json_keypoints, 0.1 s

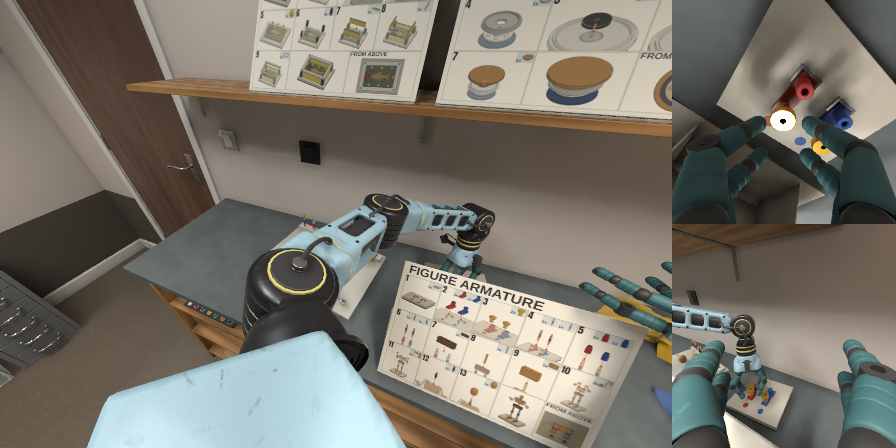R 643 164 337, 21 98 -8, 98 -21 0, 112, tips 19 -66 131, 19 66 131, -19 66 131, -19 -66 131. L 570 386 80, -3 -19 -98, 100 6 -4, 34, tips 19 25 131, 19 -25 131, -19 -25 131, -19 25 131. Base. Head 72 38. Camera 81 84 655, 23 75 -62, 95 -30 0
{"right": {"points": [618.1, 46.9, 347.0, 578.5, 177.6, 337.6, 707.3, 150.3, 337.0], "thumb": [18.6, -66.0, 131.1], "index": [18.6, 65.9, 131.1], "middle": [-18.6, 65.8, 131.2], "ring": [-18.6, -65.9, 131.1]}, "left": {"points": [573.3, 408.7, 197.5, 596.4, 387.4, 78.6, 542.9, 384.5, 80.8], "thumb": [18.8, 24.9, 131.2], "index": [18.6, -25.0, 130.9], "middle": [-18.6, -24.9, 130.6], "ring": [-18.6, 24.8, 130.6]}, "base": [0.0, 0.0, 0.000], "head": [1.264, 0.668]}

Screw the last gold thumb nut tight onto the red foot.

{"right": {"points": [618.3, 46.9, 346.9, 578.7, 177.6, 337.4, 707.5, 150.2, 336.8], "thumb": [18.6, -65.8, 131.2], "index": [18.6, 65.7, 131.2], "middle": [-18.6, 65.7, 131.2], "ring": [-18.6, -65.7, 131.2]}, "left": {"points": [569.4, 410.5, 198.3, 600.2, 406.4, 79.4, 558.9, 373.3, 81.7], "thumb": [18.8, 24.8, 131.3], "index": [18.6, -24.7, 130.9], "middle": [-18.6, -24.5, 130.5]}}
